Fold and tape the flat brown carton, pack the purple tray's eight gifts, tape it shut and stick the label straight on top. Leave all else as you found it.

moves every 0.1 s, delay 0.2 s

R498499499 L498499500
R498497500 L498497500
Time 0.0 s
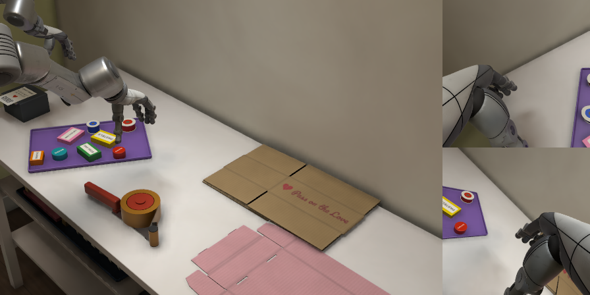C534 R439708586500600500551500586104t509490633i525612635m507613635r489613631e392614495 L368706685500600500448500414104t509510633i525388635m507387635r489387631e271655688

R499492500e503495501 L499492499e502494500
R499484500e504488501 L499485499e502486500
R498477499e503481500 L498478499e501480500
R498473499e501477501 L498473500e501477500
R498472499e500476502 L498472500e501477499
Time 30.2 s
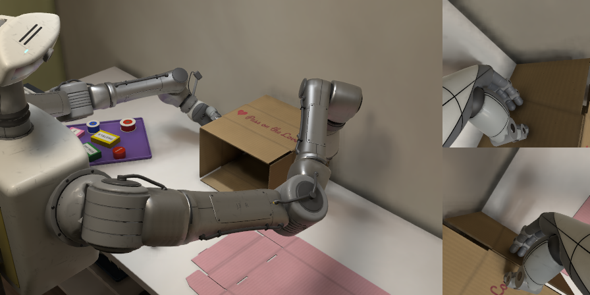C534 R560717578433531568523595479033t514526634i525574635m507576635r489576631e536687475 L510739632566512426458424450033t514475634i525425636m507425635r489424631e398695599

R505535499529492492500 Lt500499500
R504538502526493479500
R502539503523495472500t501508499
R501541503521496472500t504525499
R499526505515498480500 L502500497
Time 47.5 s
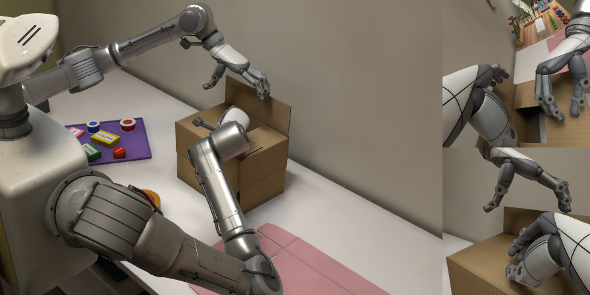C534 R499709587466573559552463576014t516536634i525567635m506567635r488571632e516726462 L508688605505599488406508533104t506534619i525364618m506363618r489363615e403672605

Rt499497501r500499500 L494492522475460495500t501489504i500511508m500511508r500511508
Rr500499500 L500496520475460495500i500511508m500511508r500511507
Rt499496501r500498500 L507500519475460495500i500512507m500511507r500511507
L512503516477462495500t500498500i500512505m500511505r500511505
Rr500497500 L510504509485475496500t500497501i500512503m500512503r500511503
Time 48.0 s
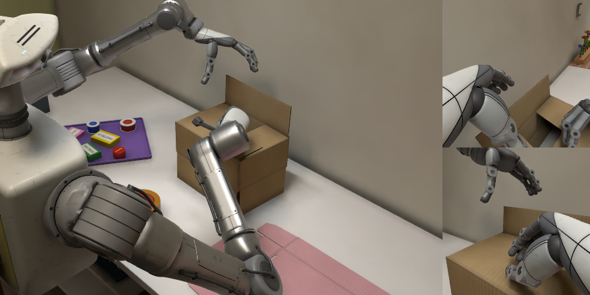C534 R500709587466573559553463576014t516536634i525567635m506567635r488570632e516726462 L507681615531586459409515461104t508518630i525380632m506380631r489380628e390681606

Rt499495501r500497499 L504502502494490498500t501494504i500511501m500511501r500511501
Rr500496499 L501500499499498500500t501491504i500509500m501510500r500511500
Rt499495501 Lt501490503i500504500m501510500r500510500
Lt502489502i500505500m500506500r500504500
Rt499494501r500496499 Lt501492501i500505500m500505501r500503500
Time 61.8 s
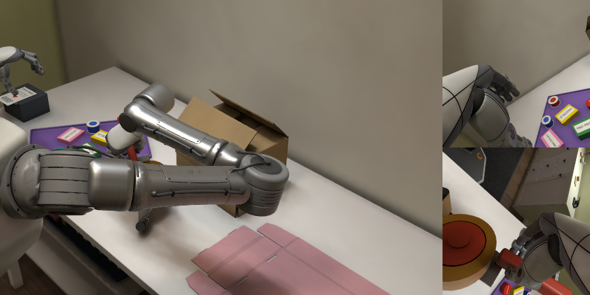C534 R443712572506573568408531476017t516532634i525566635m506564635r489562631e521680484 L361694628529591531439542433075t511495634i525404635m506404635r489403631e253687561

R528439507520513504500t502529489
R528438508520513504500t502529489
R529438509520513505500t502529489
R529438509520513505500t502529489
R530440509520513505500t501529489
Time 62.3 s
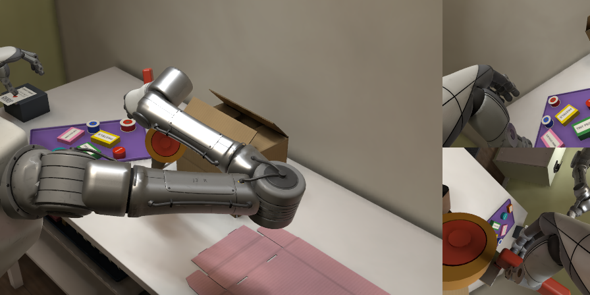C534 R460677578520543588403523511017t516532634i524566635m506564635r488562631e526673468 L361694628529591531439542433075t511495634i525404635m506404635r489403631e253687561

R530442510521512504500t501529489
R530447510521513504500t501529489
R530451510519512505500t501529489e494525509
R530455510512508503500t501529489
R531461510t501528489r500495498
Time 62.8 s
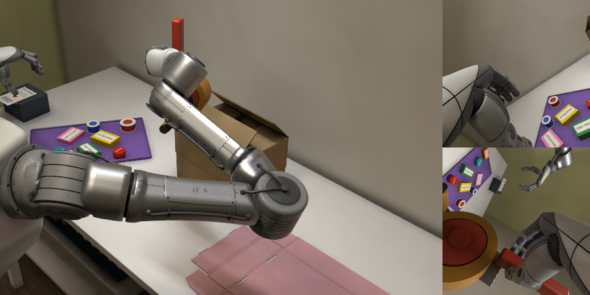C534 R475650583536516592407507535016t516532634i524566635m506565635r488563631e525679466 L361694628529591531439542433075t511495634i525404635m506404635r489403631e253687561

R530468509502501499500t501528489
R529477509t501528489
R528487509t501528489
R528495509t500528489
R527498508t500528489
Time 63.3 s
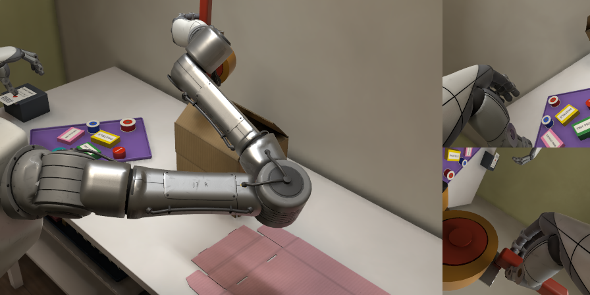C534 R492636589538512591408505538016t516533634i524566635m506565635r488563631e527667464 L361694628529591531439542433075t511495634i525404635m506404635r489403631e253687561

R524498507t500528489
R514498503t500528489
Rt500528489
R499499498t500528489
Rt500528490
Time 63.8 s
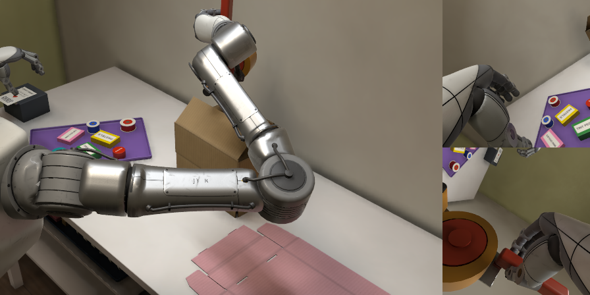C534 R502636592539512592408505538016t516533634i524566635m506565635r488563631e528664462 L361694628529591531439542433075t511495634i525404635m506404635r489403631e253687561

Rt500528490
Rt500528489
R498498499t500528489
Rt499528489
R498498499t499528489
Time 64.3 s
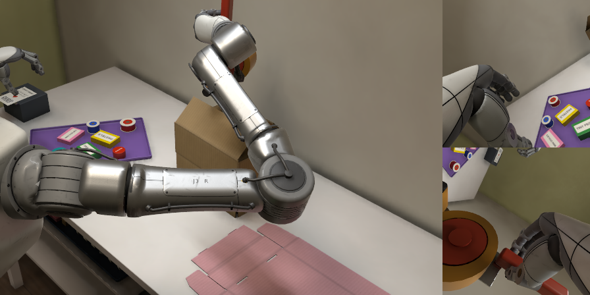C534 R501636592539512591408505538016t516533634i524566635m506565635r488563631e528664462 L361694628529591531439542433075t511495634i525404635m506404635r489403631e253687561

Rt499528490
Rt499528490
Rt499528490
Rt499528489 B501501497
Rt499528489 B504503486
Rt499528489 B510506471
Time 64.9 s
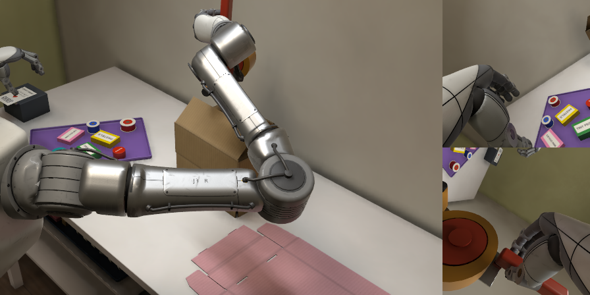C534 R501636592539512591408505539017t516532634i524566635m506565635r488563631e528664462 L361694628529591531439542433075t511495634i525404635m506404635r489403631e253687561

Rt499528490 B515510456
Rt499528490 B519512444
Rt498528490r501495498 B522514435
Rt498528489 B524515429
Rt498528489 B525515426
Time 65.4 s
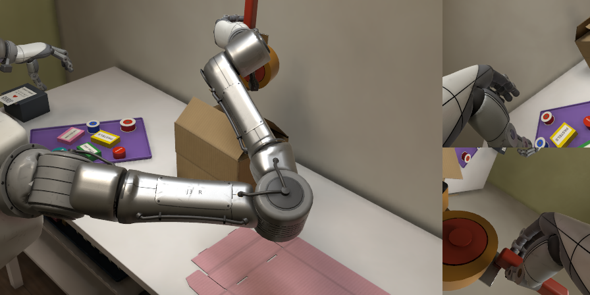C534 R521636578554512584416505553016t516532634i524566635m506565635r488563631e525664445 L388694636533591526428542444075t511495634i525404635m506404635r489403631e271687589

Rt498528489 B524514428
Rt498528489 B522514432
Rt498528489 B520513440
Rt498528489 B516510451
Rt498528489 B511507466
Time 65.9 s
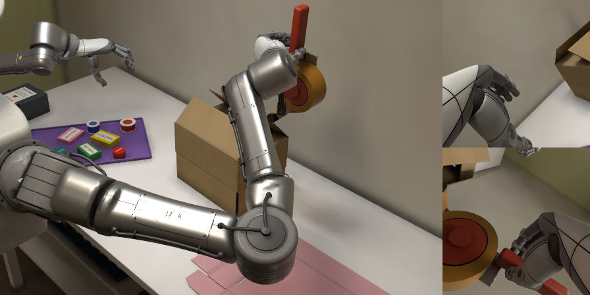C534 R544636550573512568432505573016t516532634i525566635m506565635r489563631e515664420 L430694640539591516417542464075t511495634i525404635m506404635r489403631e305686623

Rt498528490 B506504481
Rt498528490
Rt498528490
Rt498528489
Rt498528489
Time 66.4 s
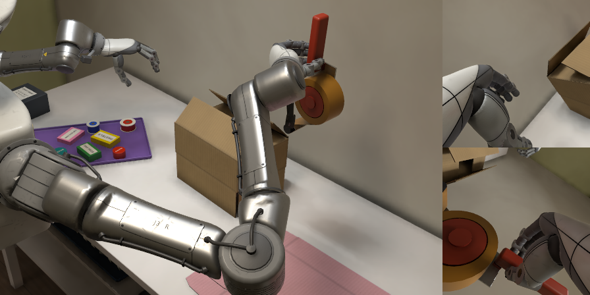C534 R549636542577512563437505577016t516532634i525566635m506565635r489563631e511664414 L441694639540591514414542470075t511495634i525404635m506404635r489403631e315686631

Rt497528489
Rt497528490i498485495
Rt497528490
Rt497528490
Rt497528490i499484494
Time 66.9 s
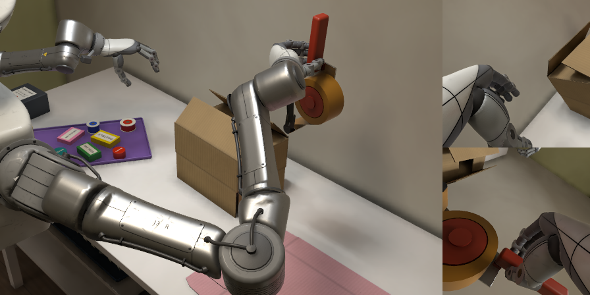C534 R549636542577512563437505577017t516533634i524566635m506565635r489563631e511664415 L442694639540591514414542470075t511495634i525404635m506404635r489403631e315687631

Rt497528490
R498500500t497528490 L502499498499500500500
R497506501t497528489i498486494m500494497 L517497490493499499500
R495514503t497528489 L533496482487497499500
R495518505t497528490i497486495 L542496477484497499500
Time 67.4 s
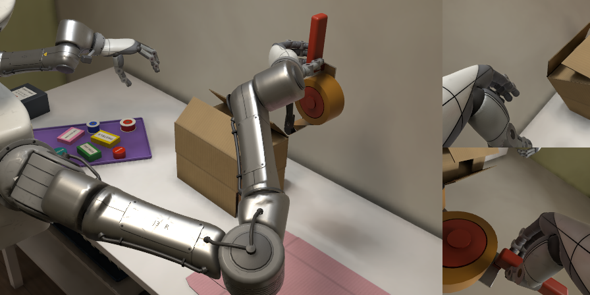C534 R548638543577512563437505577016t516532634i526565635m506565635r489563631e511665415 L446693636540591508415541466075t511495634i525404635m506404635r489403631e319688632

R495518505t497528490 L544496476483497498500
R494518505t497528490 L542495476483496498500
R493517504t497527490 L541494476484496498500
R493517504t497527490 L541495476484497498500
R493517505t497527490i498484494 L542496477483497498500
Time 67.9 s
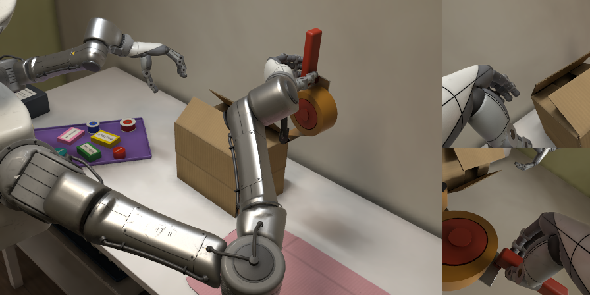C534 R547648545577512563437505577017t516533634i524566635m507565635r489563631e511674417 L467692625542590486418530451075t511495634i525404635m506404635r489403631e347696633

R494519505t497527490 L542496477483496498500
R494518505t497527490 L542496477484496498500
R493518505t497527490 L542496477484496498500
R493517505t496527490 L538499478485497498500
R493517505t496527490 L523510486490498498500
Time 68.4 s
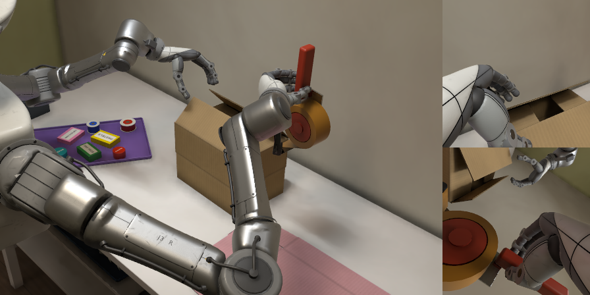C534 R544658548577512563437505577017t516533634i524566635m507565635r489563631e510683419 L490690611545581462422515439075t511495634i525404635m506404635r489403631e372701628

R493517506t496527490 L507522495
R492517506t496527490 L498528500
R492518506t496527490 L497528501
R494518506t496527490e495519508 L498524501
R495518506t496527490e495518508 L498521500
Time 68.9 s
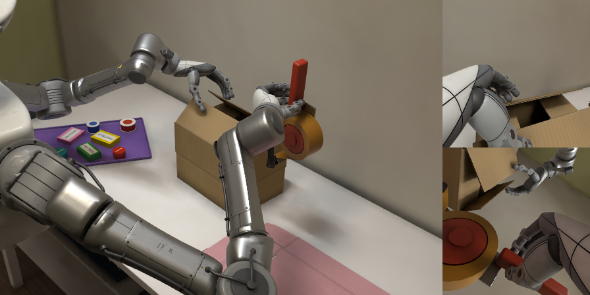C534 R541669551577512563437505577017t516533634i524566635m507565635r489563631e507693422 L497701607548576456423511437075t511495634i525404635m506404635r490403631e375709622

R495518506t496527490e495517507 L499521500
R494516505t496527490m500494498r500494497e495515506 L499520500t500499500r498501501
R495510503t496527490e496511504 L498515500
R498503501t496527490e499503503 L499510500t500502500r497501501
Rt496527490r500495498e501498502 L499507500r496501501
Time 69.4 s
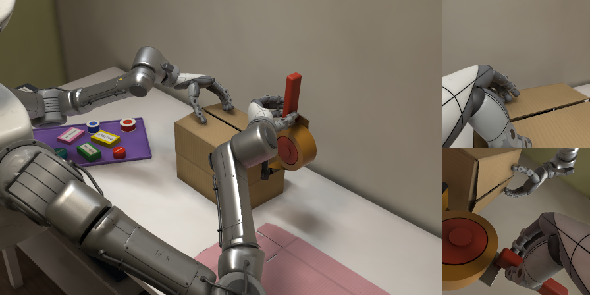C534 R539677554577512563437505577017t516533634i524566635m507565635r489563631e504701425 L497708607548576456423512437072t512492634i525404635m506404635r491403631e373713620

Rt496527490
R499498501t496527490 Lt499503500
Rt496527490 Lt499504500r496500500
R499498501t495527490
R499498502t495527490
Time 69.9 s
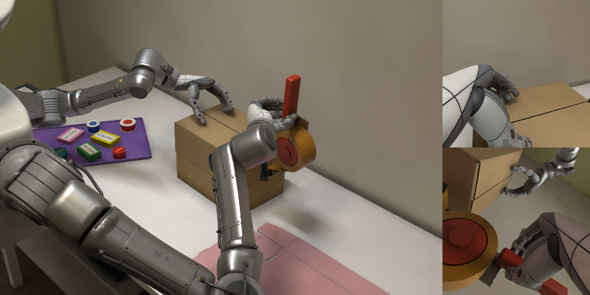C534 R540677554577512563437505577017t516533634i524566635m507565635r489563631e504701425 L497708607548576456423512437073t511493634i525404635m506404635r489403631e373713619

Rt495527490
Rt495527490 Lt499504500r496500501
Rt495527490
Rt495527490
Rt495527490
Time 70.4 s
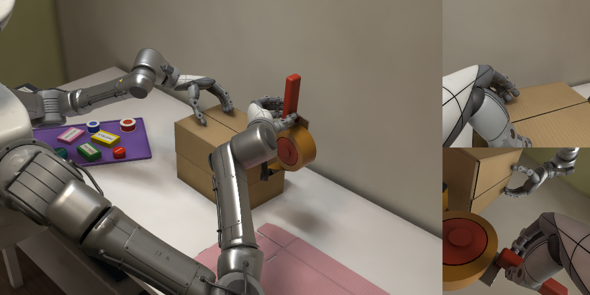C534 R540677554577512563437505577017t516533634i524566635m507565635r489563631e504701425 L497708607548576456423512437074t511494634i525404635m506404635r489403631e373713620

R494499509501498501500t497535485i498480492m499491496r500494497
R484500524505495504500t497537484i498479492 L498505501500499500500
R481501528509495508500t497537484 Lt499505499
R486500519513497511500t497537483 L498505501r497499500
R491498508515499513500t498538483i497483493
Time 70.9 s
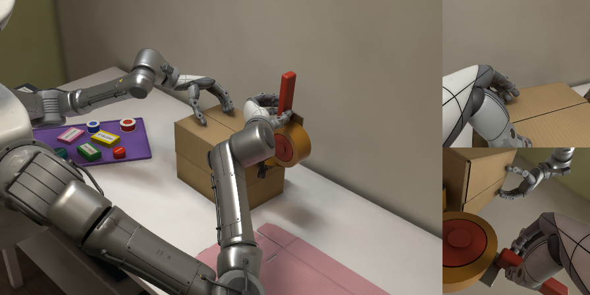C534 R535678562573512567433496574016t516532634i526564635m506565635r489565631e504706432 L497708607548576456423512437074t511494634i525404635m506404635r488404632e373713619

R493498504516500514500t498539483i497486494e476539518
R494493505513500511500t498541482i497489494e482529518 Lr497498500
R494486505t498542482i498490495e494511514
R493479506501499501500t499542482i498492496r498487495e505496513 Lr498498500
R490477508499499498500t499542482i498492497e510490514
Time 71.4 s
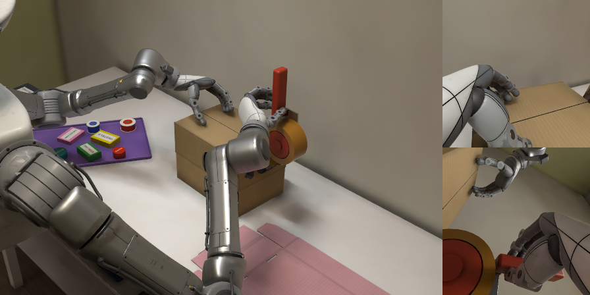C534 R533676564571511569436471571017t515529635i525559633m507565635r491570632e497718439 L497708607548576456423512437076t511495633i525404635m506404635r488404631e373713619

R485478515495499495500t499542482e514485518 Lt500502500
R477483523489499490500t499542482r498486494 Lr499499500
R470488531484499485500t499542482 Lt500501501
R465495536480499481500t499542482
R465500536479499481500t499542482r498487495 Lr499499501
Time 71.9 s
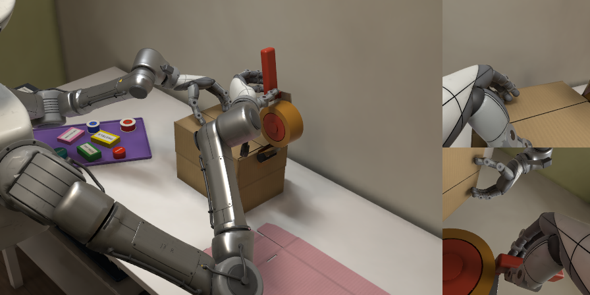C534 R525667573573512567433497574017t515529634i524560634m507565635r490570632e506706449 L497708607548576457424512436076t511496634i525404635m506404635r488402631e373713619

R466503534481499482500t499542482 Lt500501500r499500501
R469505530485499486500t499542482 Lt500498500i500502500m500501500r500500501
R473505526489499490500t499542482e500488538 Lt500493500i500505500m500502500r500501500
R476504522493499494500t499541482 Lt500488500i500507500m500503500
R478504518497499498500t499541482 Lt500490500i500504500
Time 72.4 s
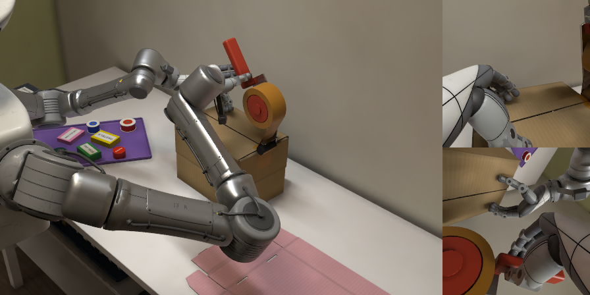C534 R510669589577510563439542567017t515530634i524561634m507565635r489569632e513691471 L497708607548576456424512436073t511494634i525406635m506405635r489401631e373713619

R483504515t499541482 L491497502503500499500t499495500i500499500m500499500r500499500
R486502512t499541482 L475484502508499499500t498510500i500487500m500489500r499492500
R487501511502500503500t499541482 L459476497517498498500t496524497i500477498m500479498r500484498e472493512
R486500511t499541482r500488495 L448480487528496498500t496525496i500477496m500479497r500483497
R484501513t499541482 L450499476535495497500t497518495m500486497r500488497
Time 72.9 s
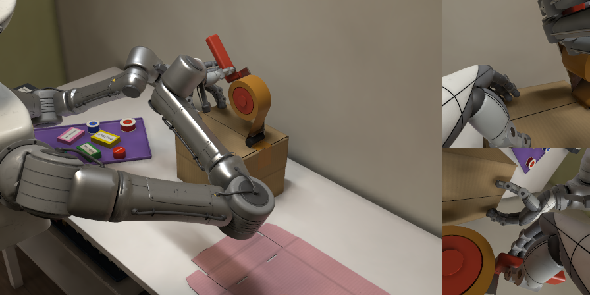C534 R501670598577510563440546565017t515530634i524561634m506565635r489569632e510690482 L485702608550581471426524437095t510503633i525392635m506391635r489390630e366712622

R482502516503500503500t499541482 L462520467538495497500t499508498i500494498
R479503520t499541482 L471535465536495497500
R476504525t499541482 L473540468533496497500t500501500e478533471
R472504528t499541482r499488495 L482532473524497498500e485524477
R470503529t499541482i499491497 L498518477512499500500
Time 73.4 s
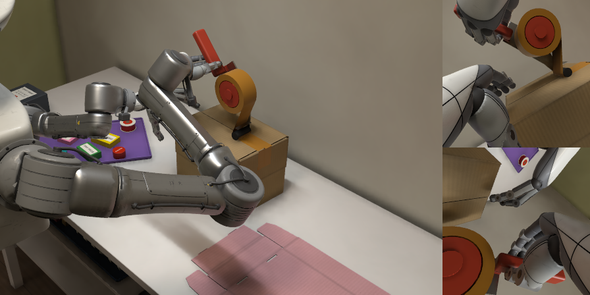C534 R490670609576510564439545566017t515530634i524561634m507565635r490569631e505690495 L467715595556578528434562458104t508515630i525382632m506382632r489382628e353726613

R471502529502500503500t499541482i499492497 L511507480
R472503529503500504500t499541482r499488495 L517502481
R472502528t499541482r499488495 L516500483
R470502528503500503500t499541482 L513499484
R471501527503500503500t499541482r499488495e483493523 L512499487e517501495
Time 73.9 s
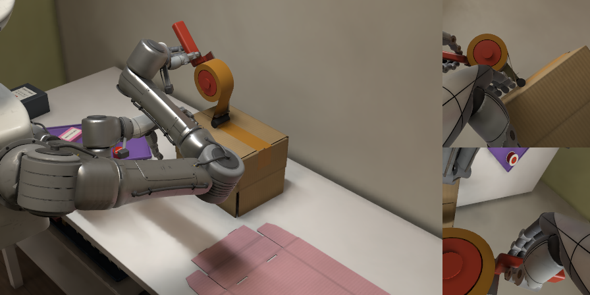C534 R477670623577511563439544566017t515530634i525561634m507566635r490570631e494689512 L472718587555577533434564461104t508515630i525382632m506382632r489382628e361732605

R474502525504500504500t499541482e486491519 L512499490e516499497
R479502522t499541482i499493497 L515499494e515498498
R483503517502499502500t499541482 L518499499e514497499
R489502511498499499500t499541482r499488495 L520500507e512494503
R496500504493500494500t499541482 L523500516e511491507
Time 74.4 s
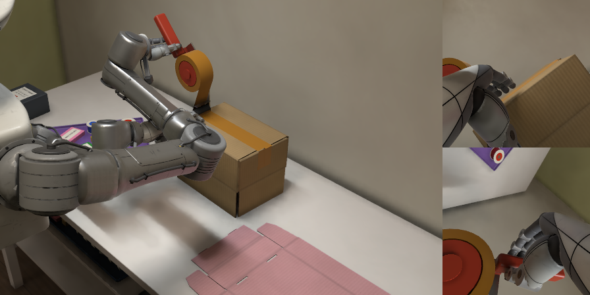C534 R464670636577510563439543566017t515530634i525561634m507566635r490571631e486683524 L479718583555577533434564461104t508515630i525382632m506382632r489382628e369732602

R503498497489500490500t499541482 L522500519e509491508
R506495493486500488500t499540482m499489495r499490496 L519501517e507493506
R506494492488500490500t499539483i498489496 L512504510e503496503
Rt498537484i498486495m500488495 L505508503
R500497497499500499500t498535485i498482494 L500510499
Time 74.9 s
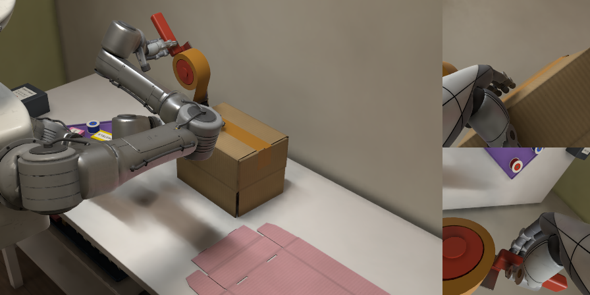C534 R465670636578509562449566555016t516534633i525566635m506566635r488567630e486671528 L490720591555577532434564461104t508515630i525382632m506382632r489382628e373728605

Rt497535484i498481493 L499510498
Rt497535484i497482493 L500507499
Rt497535484 L500504499
R501498498500500499500t497535484 Lm500503501
Rt497535485 Li500503502
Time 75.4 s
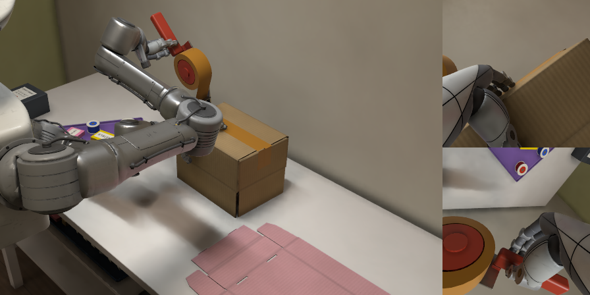C534 R464669636578510562449567554016t516534633i525566635m507566635r488567630e486671528 L490723591556576533434565462104t508515630i525380631m506379631r489381628e371730604

Rt497535485i498481493 Li500504502m500504502
Rt497535485 Li500505502m500505502
Rt497535484
R500499497499500499500t497535484i497482493 Li500505501m500506501
R501499496t497535484m500487494r500493498 Li500506501
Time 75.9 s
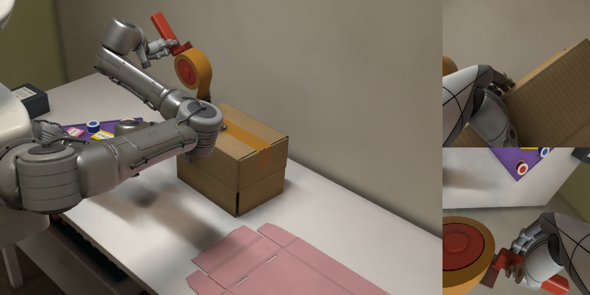C534 R465669635578509562449567554016t516534634i525566635m507566635r488567630e486671527 L490723591556576533435565462104t508516630i525380631m506379632r489381628e371730604

Rt497535484 Lm501506502
R500498498t497535485i498481493 Li500506502m500506502
Rt496535485 Lm500507502
Rt496535485
R498498506496502500500t496535485r501493497 L500503499
R496499518490504500500t496535484 L500504499i499506503
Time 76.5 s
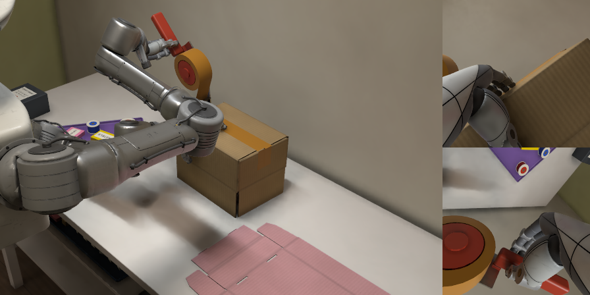C534 R465669635578509562449567554016t516534634i524566635m507566635r488567630e486671527 L490723591556576533435565462104t508515630i525381631m507380632r489381628e371730604

R496508518489503499500t496535484 L500505499m500507502
R499524506492502498500t496535484 Li500507503m501508502
R505534494492501495500t496535484
R508534490489500491500t496536484i498483493
R507525492487499488500t496537484i498485494r499492497 Li499508503m500509502
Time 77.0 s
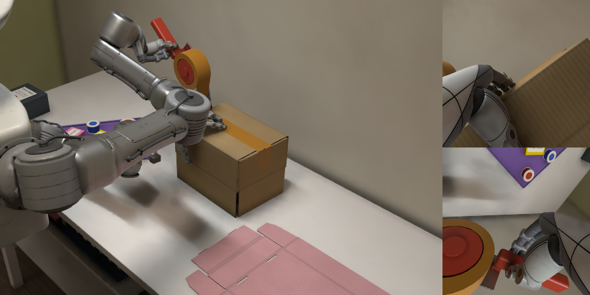C534 R464678640581516556454576545016t516533634i525564635m508566635r489569630e480669533 L490723591557575533435566462104t508515630i525381632m507380632r489381628e371730604

R504515496487500488500t496537484i498486495m498488495 Li500508502
R502502497490500491500t496537484 Lm500509502
R501494497493500495500t496537484i498485494 Li500508502
R501486497497500498500t496536484m500487495 Lm500510502r499500501
R500480498t496535484i498482493m500487494 Li500509503
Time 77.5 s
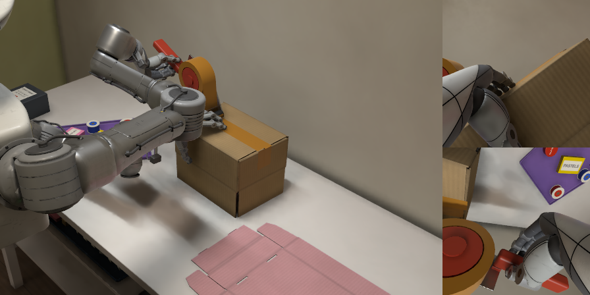C534 R467684638584512554469591528016t516534634i525566636m506566635r488567630e477665535 L490723591557575533435566462104t508515630i525381631m506381632r489381628e371730604

R500475499t495535484i498481492
R500474499t495534484i498480492 Lm501510502
R500479499502500502500t495534484
R499487500507500506500t495535484
R497492502512501510500t495535485i497481493r501495498 L500505499
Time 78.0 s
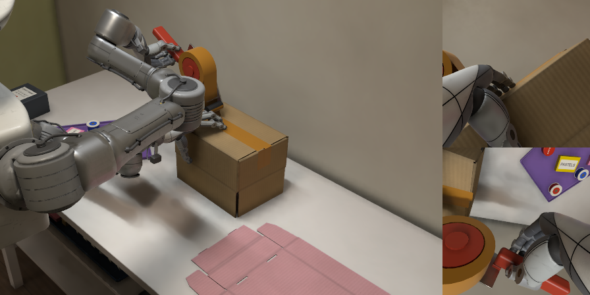C534 R466673638583513554467589530016t516534633i525566635m506566635r488566629e477659536 L490723591557575533435566462104t508515630i525382632m507382632r489381629e371730604

R494491505514501512500t495535485 Li499507502m500508501r500502501
R493482506512500510500t495535484 L500498499t500496502i500502500m500502500r500505502
R494471504508499506500t495534484i498480492 L500488499t501493503i500501500m500501500r500508502
R500461498505499503500t494534484r500495499 L485480499t501490503i500499499m500499500r500510502e497492510
R506455491504500503500t494534484 L460476498t501490502i500497499r500511501e477494515
